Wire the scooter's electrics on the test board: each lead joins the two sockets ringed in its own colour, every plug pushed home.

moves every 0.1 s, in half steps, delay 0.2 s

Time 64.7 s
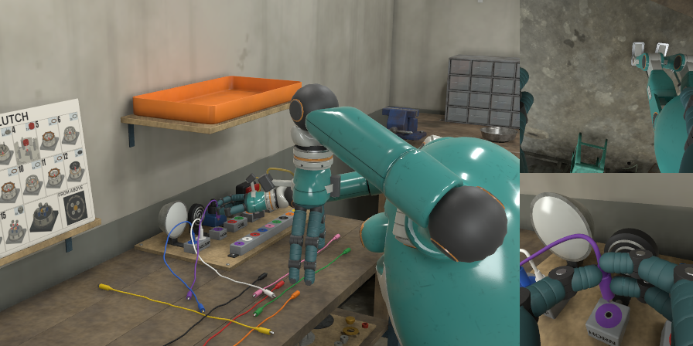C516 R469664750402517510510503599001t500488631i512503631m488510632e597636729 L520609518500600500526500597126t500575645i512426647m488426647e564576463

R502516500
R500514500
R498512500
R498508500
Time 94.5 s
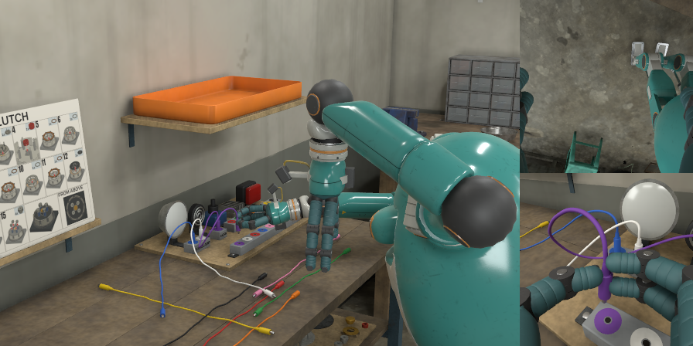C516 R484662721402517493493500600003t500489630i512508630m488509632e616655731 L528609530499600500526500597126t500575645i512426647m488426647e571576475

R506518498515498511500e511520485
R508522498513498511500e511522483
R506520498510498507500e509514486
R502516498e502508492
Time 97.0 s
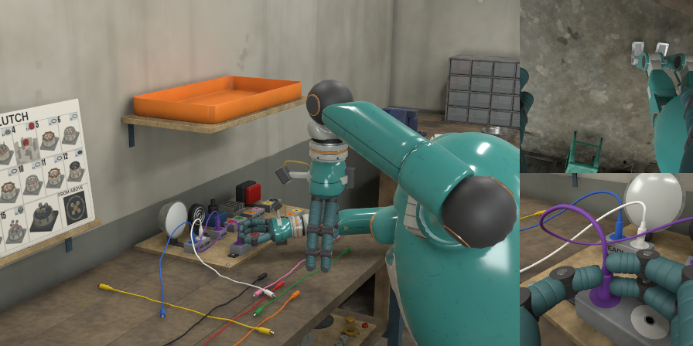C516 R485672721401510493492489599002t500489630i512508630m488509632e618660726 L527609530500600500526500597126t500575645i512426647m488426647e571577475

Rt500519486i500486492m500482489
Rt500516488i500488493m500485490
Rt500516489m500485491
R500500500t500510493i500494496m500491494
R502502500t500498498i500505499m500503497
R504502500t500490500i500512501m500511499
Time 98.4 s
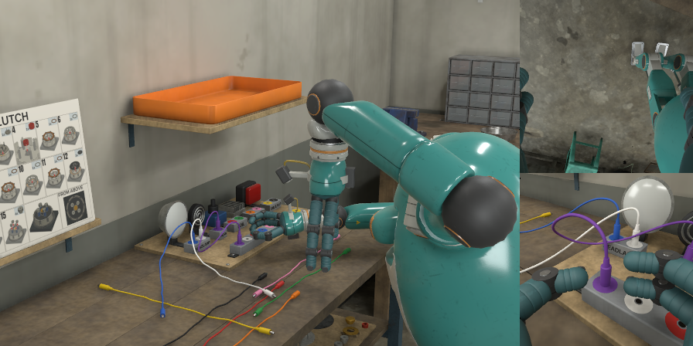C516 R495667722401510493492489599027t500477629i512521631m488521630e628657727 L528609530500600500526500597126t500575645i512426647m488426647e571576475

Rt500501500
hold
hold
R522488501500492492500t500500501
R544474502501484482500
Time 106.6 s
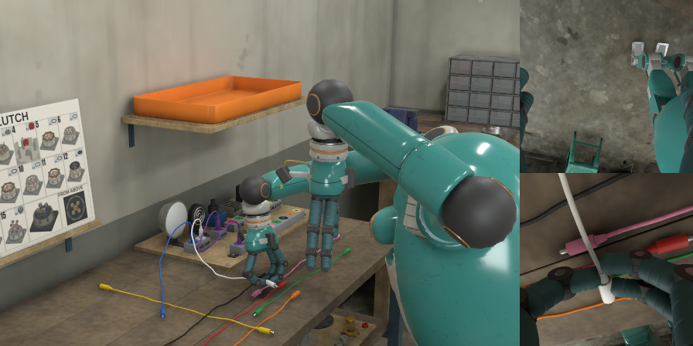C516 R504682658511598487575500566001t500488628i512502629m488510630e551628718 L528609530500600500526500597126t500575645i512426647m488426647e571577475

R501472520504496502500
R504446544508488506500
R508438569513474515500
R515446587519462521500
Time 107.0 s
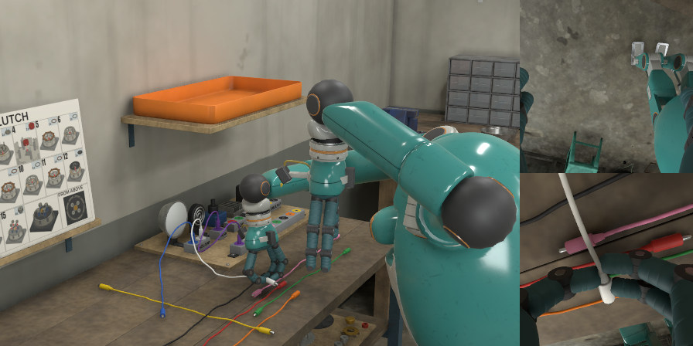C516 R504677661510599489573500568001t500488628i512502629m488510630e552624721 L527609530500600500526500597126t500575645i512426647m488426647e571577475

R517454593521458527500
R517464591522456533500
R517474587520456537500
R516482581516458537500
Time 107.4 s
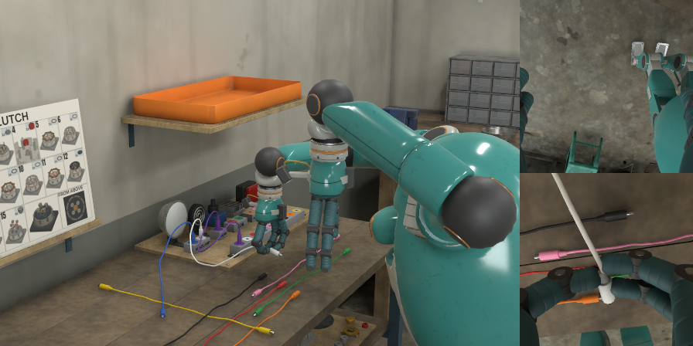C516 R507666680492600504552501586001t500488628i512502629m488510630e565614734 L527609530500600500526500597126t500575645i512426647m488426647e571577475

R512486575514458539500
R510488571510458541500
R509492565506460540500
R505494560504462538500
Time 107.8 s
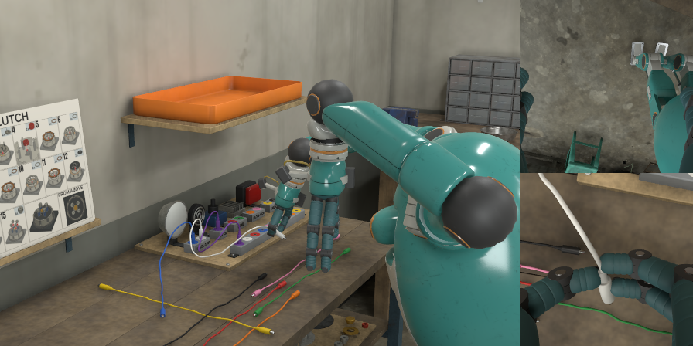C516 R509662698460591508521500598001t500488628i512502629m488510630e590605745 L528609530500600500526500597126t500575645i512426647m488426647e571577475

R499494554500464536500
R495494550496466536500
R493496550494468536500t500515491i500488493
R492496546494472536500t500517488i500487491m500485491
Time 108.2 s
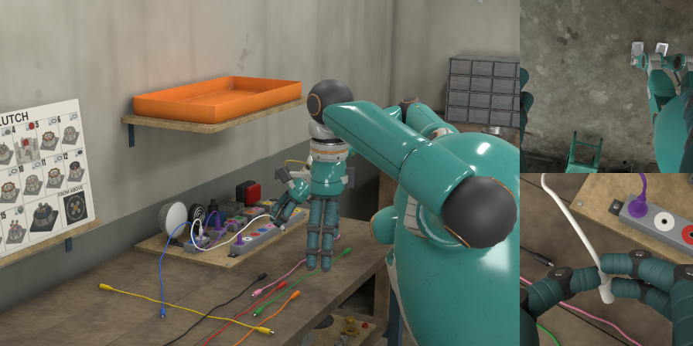C516 R509660711435576495493500600001t500488628i512502629m488510630e611591746 L528609530500600500526500597126t500575645i512426647m488426647e571577475

R488496537494480532500t500514491i500489493m500487493
R487498527493488526500t500514491
R487500519493492522500
R485502519493494522500
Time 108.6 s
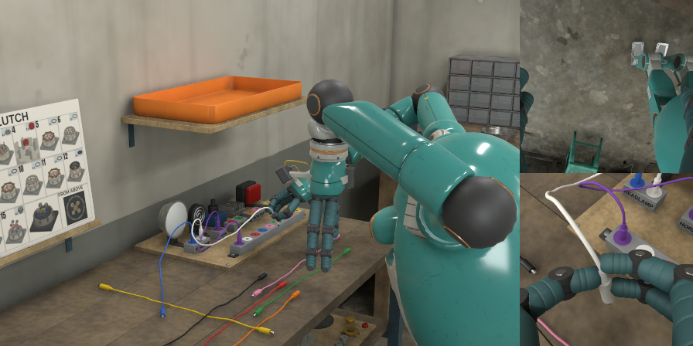C516 R506659720421558480475499597001t500488628i512502629m488510630e616588745 L528609530500600500526500597126t500575645i512426647m488426647e571577475

R481502523493500526500
R477502525493506528500
R473506527493510528500
R461508524495514528500
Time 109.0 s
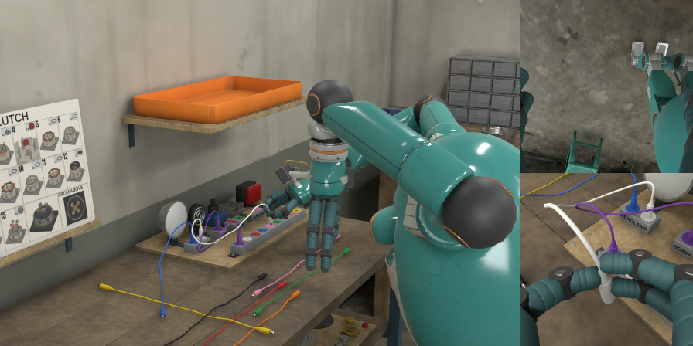C516 R502658724412541475472500596001t500488628i512502629m488510630e620602747 L528609530500600500526500597126t500575645i512426647m488426647e571577475

R453512520497516524500
R453516510497512516500t500515490i500488493m500486492
R464514502498508508500t500514491m500487493
R482508499
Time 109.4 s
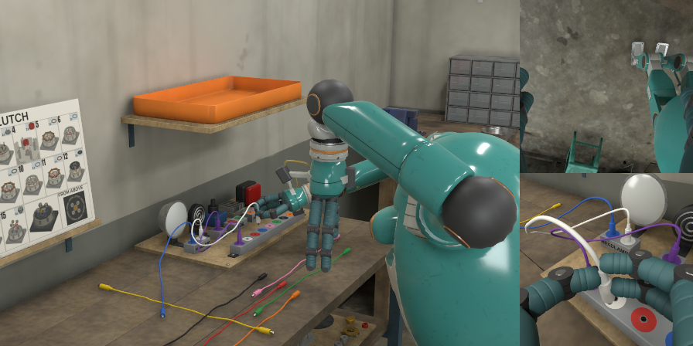C516 R494660730404523483482500598001t500488628i512502629m488510630e621628744 L528609530500600500526500597126t500575645i512426647m488426647e571577475

hold
hold
R498508500492502498500
R496518502486502493500
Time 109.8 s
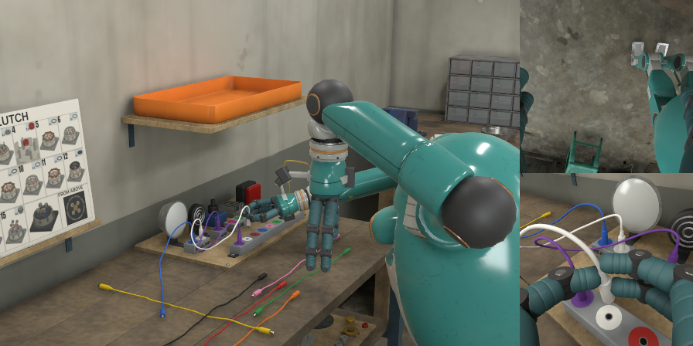C516 R490661730403521485484500599001t500488629i512502630m488510630e619631743 L528609530499600500526500597126t500575645i512426647m488426647e571577475

R498520502488502493500
R500518502492502496500
R502518500
R500514500498500500500
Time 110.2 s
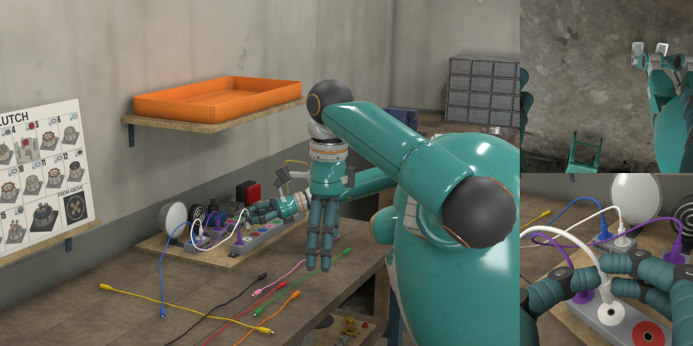C516 R490665730404523485486508599001t500488629i512502630m488510630e618631743 L527609530500600500526500597126t500575645i512426647m488426647e571577475

R498512500
R498510500
R498508500
R500508498
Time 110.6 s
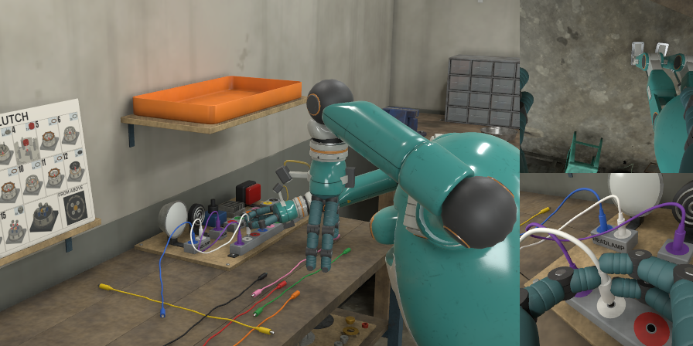C516 R489668730404524484486510599001t500488629i512502630m488510630e617632743 L528609530500600500526500597126t500575645i512426647m488426647e571577475

R500508498
R500508500
R502512500
R502518500t500516489i500487492m500485491
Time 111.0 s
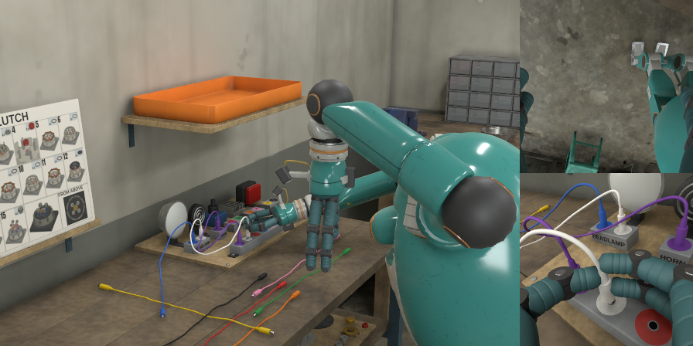C516 R489669730404523484486509599001t500488629i512502629m488510631e617633743 L528609530500600500526500597126t500575645i512426647m488426647e571577475

R502522500t500518487i500486490m500483489
R504526500t500520485i500484489m500481488
Rt500520486
hold
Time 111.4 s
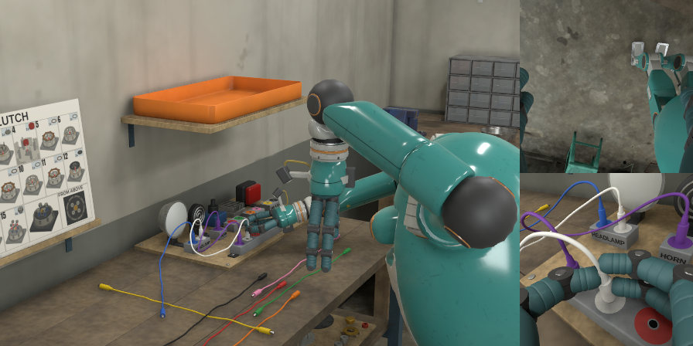C516 R489671730404523484486509599000t500489628i512502629m488510631e616635742 L528609530499600500526500597126t500575645i512426647m488426647e571577475

hold
R502512500
R502506500
R502502500
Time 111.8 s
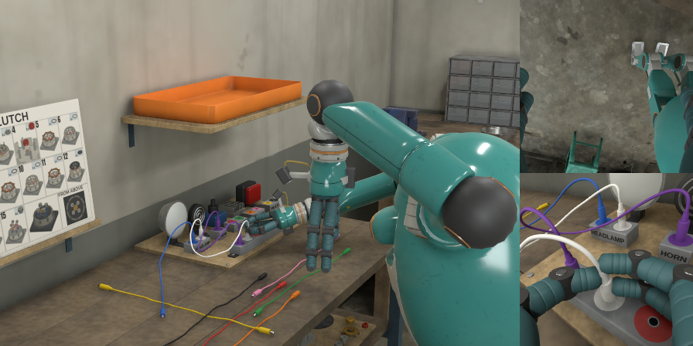C516 R489671730404523484486509599000t500489628i512502629m488510631e616634742 L528609530500600500526500597126t500575645i512426647m488426647e571577475

R502498500
hold
R500498500
hold
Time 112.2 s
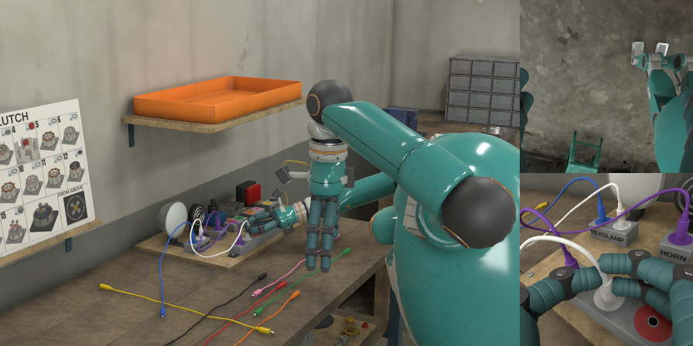C516 R489671730404524484486509599000t500489628i512502629m488510631e616634742 L527609530500600500526500597126t500575645i512426647m488426647e571577475

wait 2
R502500498t500513491i500492494m500488492
R504500500t500500498i500507499m500501497
R508498500t500490502i500518501m500510499
R518492503t500488503i500517501m500511500
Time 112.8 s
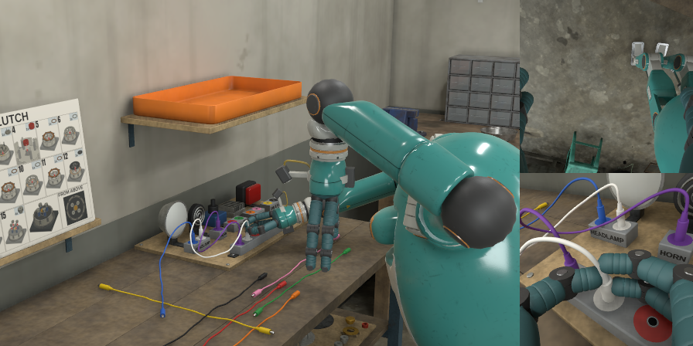C516 R489671730404523484486509599001t500489628i512503629m488511631e617634742 L527609530499600500526500597126t500575645i512426647m488426647e571577475

R530488506t500489502i500514502m500510501
R536482506t500495500i500506501m500504501
R538478506t500499499i500502500m500501500
R534478506
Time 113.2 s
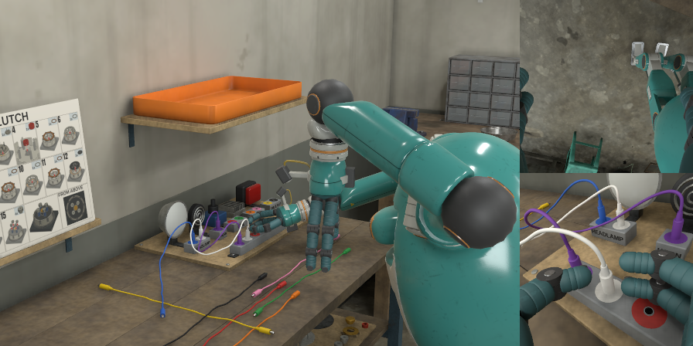C516 R494669731404524484486509599026t500477631i512521631m488521631e622631743 L528609530499600500526500597126t500575645i512426647m488426647e571577475

R526482503
R514490501
R504498500
hold
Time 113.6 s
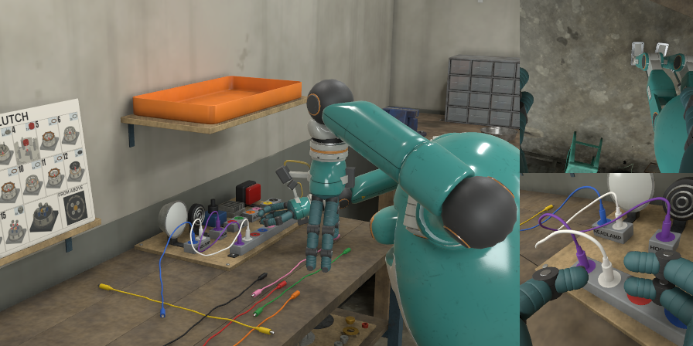C516 R501665732404524484486509599027t500477630i512521631m488522631e628626743 L528609530500600500526500597126t500575645i512426647m488426647e571577475

hold
R532486502500502496500
R560472495503504490500
R564472461505504478500
R550482427508502466500
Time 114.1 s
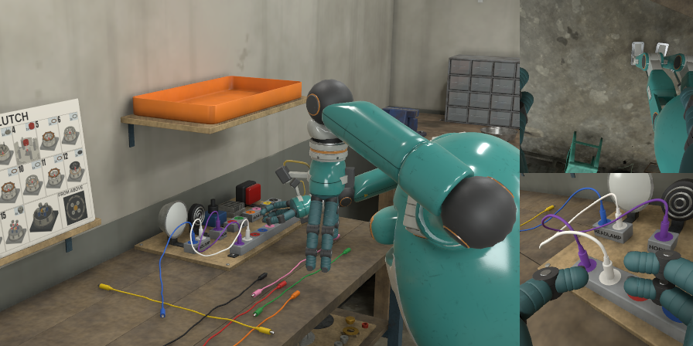C516 R505663732405526485487509599027t500477630i512521631m488522631e634622743 L527609530500600500526500597126t500575645i512426647m488426647e571577475

R527494407510494456500e485462511
R505502400511484450500
R496508418510478452500
R495510442510476460500e419440520
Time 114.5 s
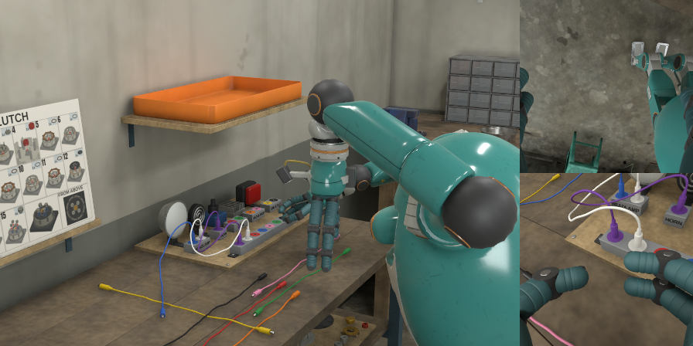C516 R515661715416552486487506599027t500477630i512521631m488522631e632614745 L528609530499600500526500597126t500575645i512426647m488426647e571577475

R495508450512474465500e429504510
R493508448514470463500e422556504
R491506443516464461500e402564497
R491510441518462459500
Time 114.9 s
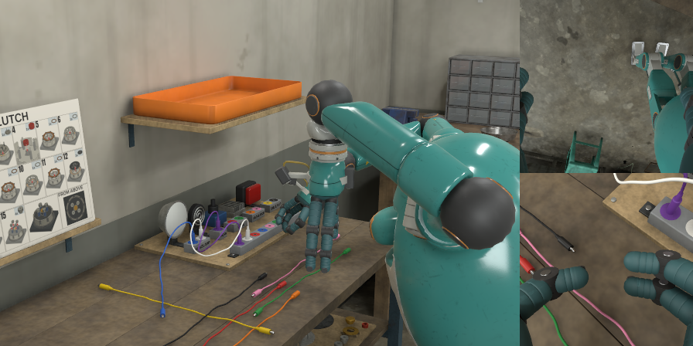C516 R514663701438576479471503596027t500477630i512521631m488522631e614612747 L528609530499600500526500597126t500575645i512426647m488426647e571577475

R489510443522464459500
R487510443526462461500
R489510445530462462500
R491512447534464464500
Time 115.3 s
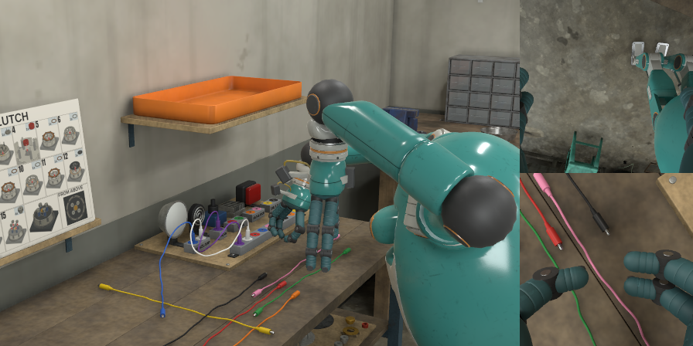C516 R513666688471593479445501584027t500477630i512521631m488522631e587622743 L527609530500600500526500597126t500575645i512426647m488426647e571576475

R493514450534468468500
R494516454532472472500e397482441
R496518458527478477500e415466447
R498522460521484485500e434474453
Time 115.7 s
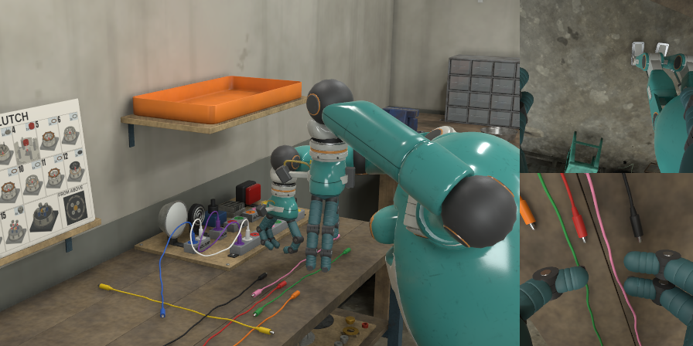C516 R512670677500600500425500566027t500477630i512521631m488522631e561622730 L527609530500600500526500597126t500575645i512426647m488426647e571576475

R500524466513488489500e454488464
R501514484506494494500e479494481
hold
R500498500
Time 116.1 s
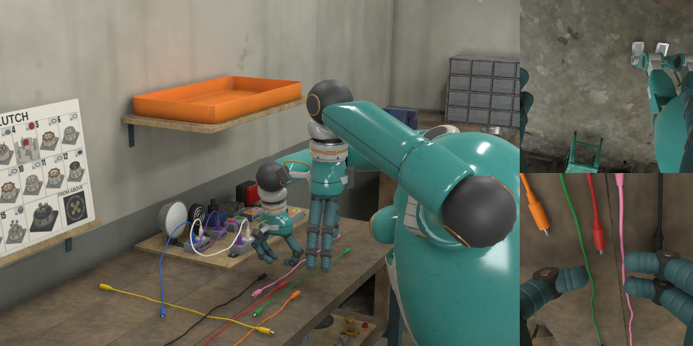C516 R512675669510598514418500557027t500477630i512521631m488522631e550619721 L527609530500600500526500597126t500575645i512426647m488426647e571577475

hold
hold
R496520496492498494500
R496542492487496487500
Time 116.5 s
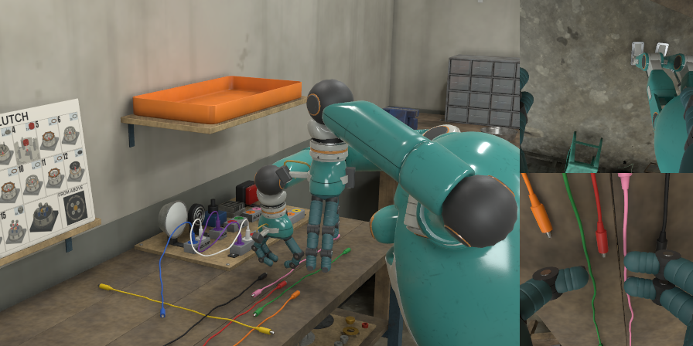C516 R512675669510598515418500557027t500477630i512521631m488522631e550618721 L528609530500600500526500597126t500575645i512426647m488426647e571576475

R497546490489496487500
R496540492493498490500
R498532494
R500526498
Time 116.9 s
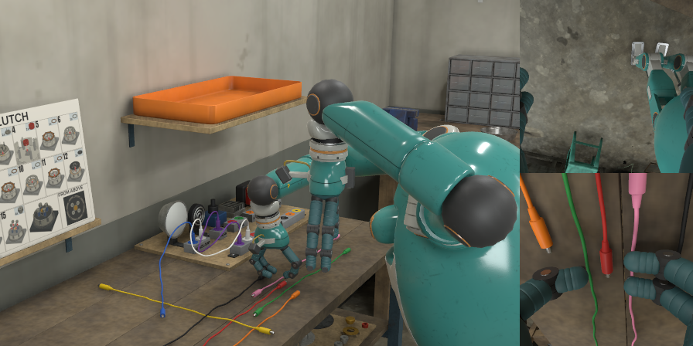C516 R512684667519598507417512555027t500477630i512521631m488522631e550624719 L527609530500600500526500597126t500575645i512426647m488426647e571576475

R502520500
R500514500
R500508500
hold
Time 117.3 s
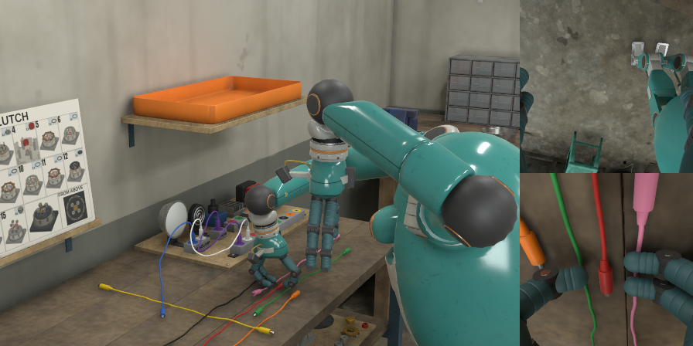C516 R512688667519598507417512555027t500477630i512521629m488522631e550626719 L528609530499600500526500597126t500575645i512426647m488426647e571576475

R502506498i500501502
Ri500501503
Rt500505500i500498502m500496500
Ri500497502m500495500
Rt500505500m500495500
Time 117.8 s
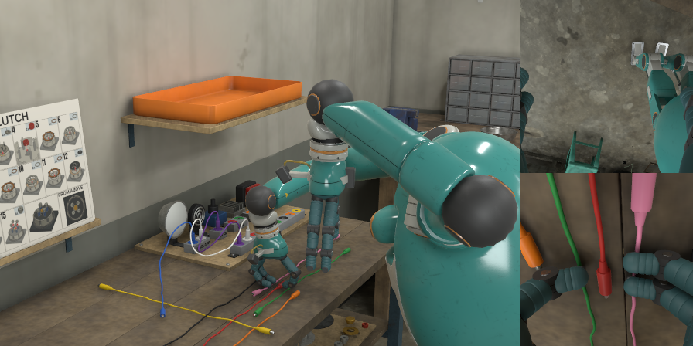C516 R511688667518598507417511555025t500478630i512520629m488521631e550626719 L528609530500600500526500597126t500575645i512426647m488426647e571576475

Rt500503500i500502501m500495500
Rt500503500m500495500
Rt500503500m500495500
Rt500503500i500502502m500495500
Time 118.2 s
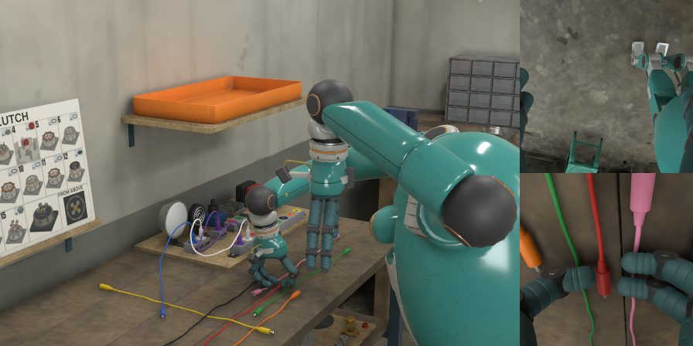C516 R511688667518598507417511555017t500483630i512520629m488515631e550626719 L528609530500600500526500597126t500575645i512426647m488426647e571576475

Rt500503500m500495500
Rt500503500i500502502m500495500
Rt500499500m500495500
Rt500500499i500501502m500498499
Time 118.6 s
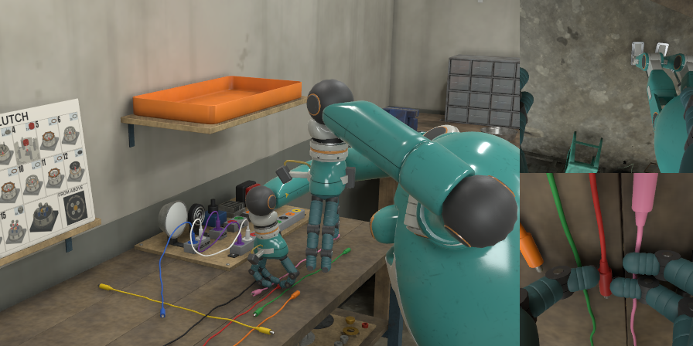C516 R512688667518598507417511555011t500486630i512520629m488510631e550626719 L528609530500600500526500597126t500575645i512426647m488426647e571576475

Rt500503497i500498501m500497497
Rt500506496i500497500m500496496
Ri500497500m500495497
R502504498
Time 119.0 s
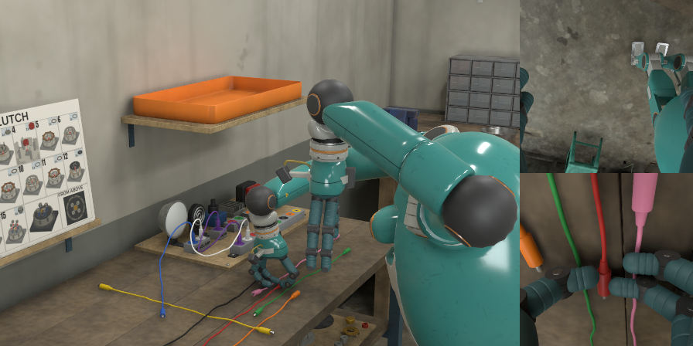C516 R511688667518598507417511555011t500486629i512520628m488510631e550626719 L528609530500600500526500597126t500575645i512426647m488426647e571576475

R502498498
R502490498
R500484498
R498478502
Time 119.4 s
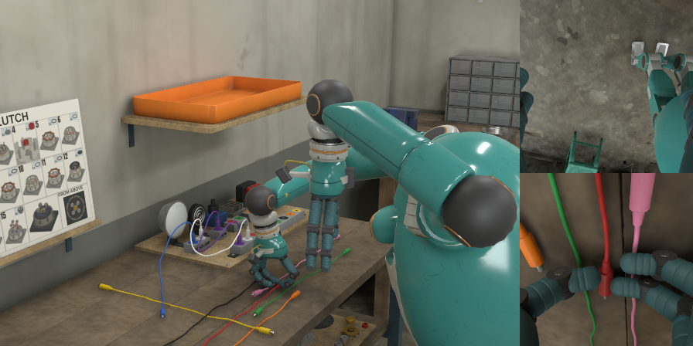C516 R512687667519598507417512555010t500487628i512518628m488510632e550625719 L528609530500600500526500597126t500575645i512426647m488426647e571576475

R490472507
R481468513
R471468519
R467472522
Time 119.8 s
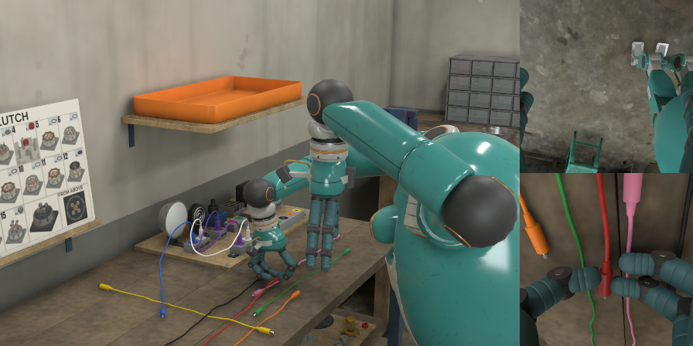C516 R510681668519598507417512555009t500487628i512517628m488510632e549622719 L528609530499600500526500597126t500575645i512426647m488426647e571576475

R479482515
hold
hold
hold
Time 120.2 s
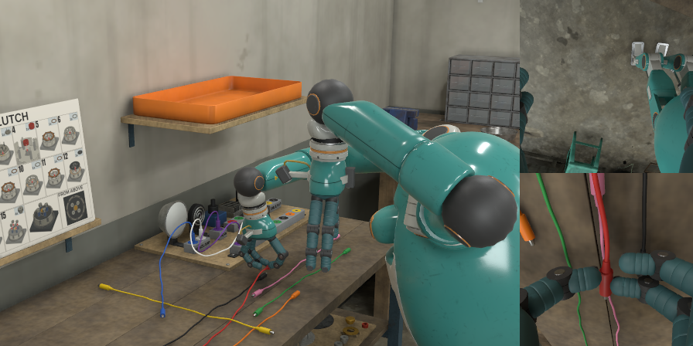C516 R505677671519598507417512555009t500487628i512517628m488510632e548619719 L528609530500600500526500597126t500575645i512426647m488426647e571576475

hold
R527532483500498500500
R548558468
R537552478
R512530493
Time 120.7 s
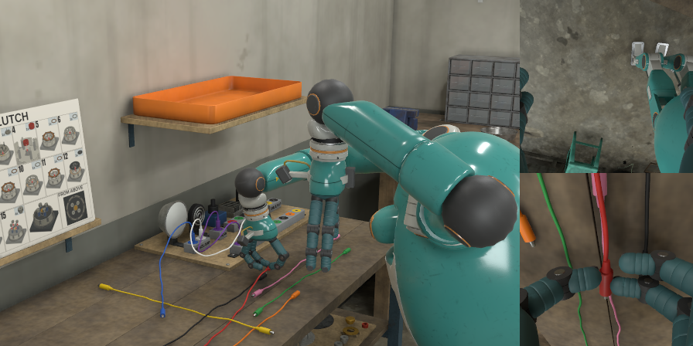C516 R509682669519598507417512554009t500487628i512517628m488510632e550623719 L527609530500600500526500597126t500575645i512426647m488426647e571576475

R502516498
R498506500
R498502500
hold
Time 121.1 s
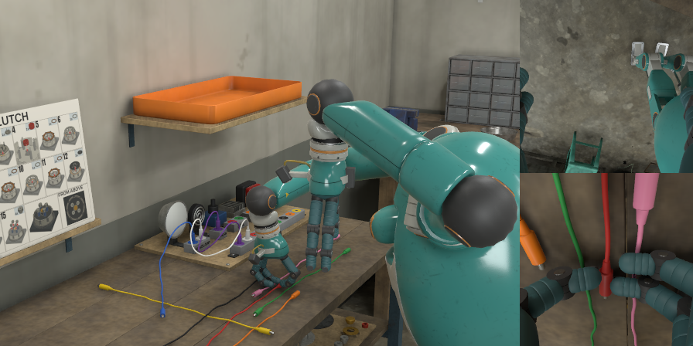C516 R512688667519598507417512554009t500487628i512517628m488510632e550626719 L528609530500600500526500597126t500575645i512426647m488426647e571576475

hold
Rt500505498i500499500m500493496
Rt500503499i500500501m500496497
Rt500497500i500502501m500503498
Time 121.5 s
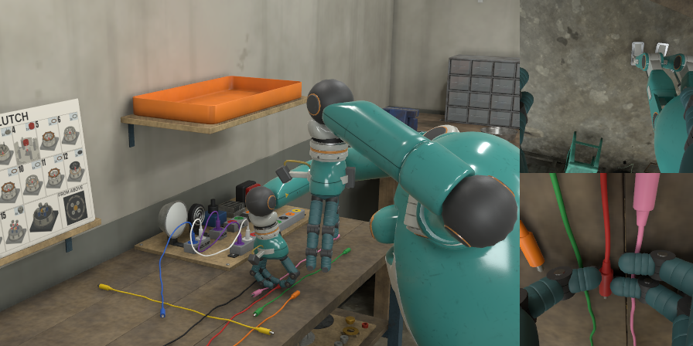C516 R512688667519598507417512554009t500487628i512517628m488510632e550626719 L528609530500600500526500597126t500575645i512426647m488426647e571576475

Rt500491501i500504502m500509499
Rt500490501i500504502m500511500
Rt500493501i500504502
Ri500504502m500504500
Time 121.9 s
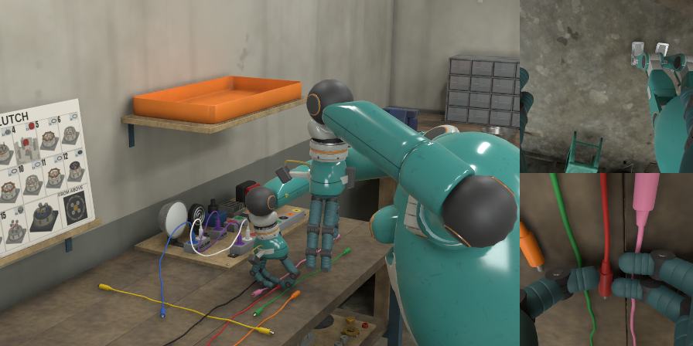C516 R512688667519598507417512554017t500482629i512518629m488515630e550626719 L528609530500600500526500597126t500575645i512426647m488426647e571576475

Ri500504502
Ri500504502
Ri500504502
R500504502i500504502
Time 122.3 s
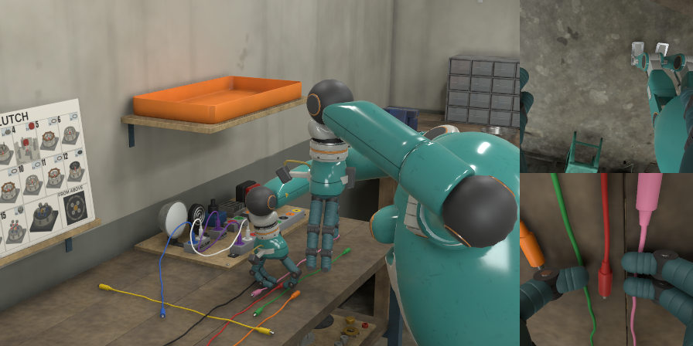C516 R512688667519598507417512554026t500477630i512520630m488521631e550626719 L528609530500600500526500597126t500575645i512426647m488426647e571576475

Ri500504502
R500504500
R500506500i500505502
hold
